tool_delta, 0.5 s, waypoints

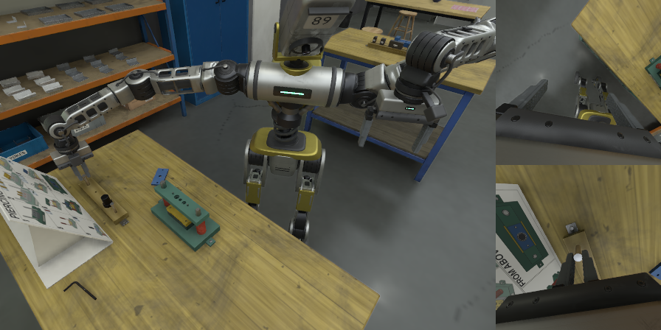R -584 704 716, 1 100 0, 75 0 67, 15. L 333 387 508, 0 100 0, -98 0 18, 110. Base. Camera 776, 1 67 74, 100 -1 0

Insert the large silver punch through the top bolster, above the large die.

R501500493500501382485 L499499500500500500500 B500500500
